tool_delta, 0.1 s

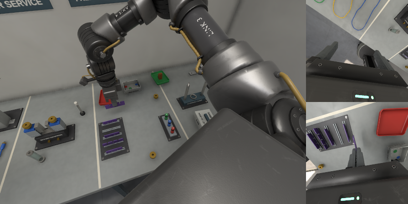R -172 476 396, 0 100 0, -32 0 95, 1. L -568 340 -4, 0 100 0, 77 0 64, 110. Base. Head -40 50. Camera 583, 0 76 64, 100 0 0

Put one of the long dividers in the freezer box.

R469549499500500500499 L500500500
